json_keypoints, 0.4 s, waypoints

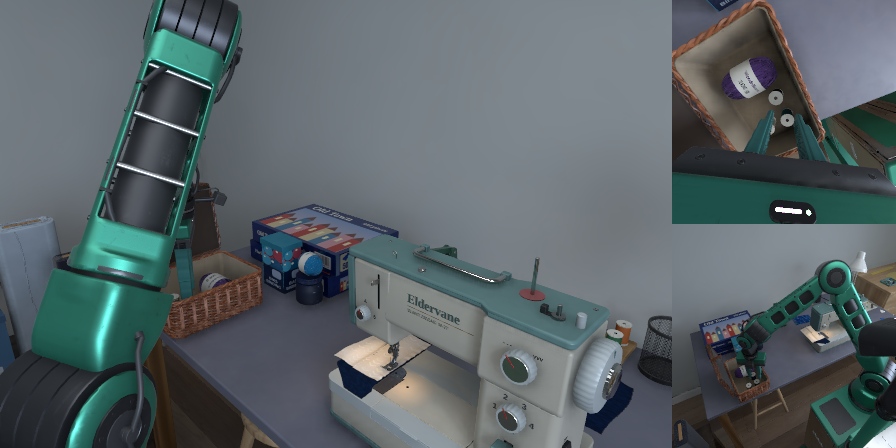R 596 384 80, 0 0 -100, -53 -85 0, 38. Camera 175 -530 574, 65 68 -34, 73 -69 0
{"arm": {"points": [596.0, 383.9, 199.8, 611.6, 408.6, 79.9, 581.0, 359.8, 79.7]}}

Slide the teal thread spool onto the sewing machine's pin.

{"arm": {"points": [583.6, 382.1, 197.8, 604.0, 403.1, 77.9, 564.0, 361.8, 77.7]}}
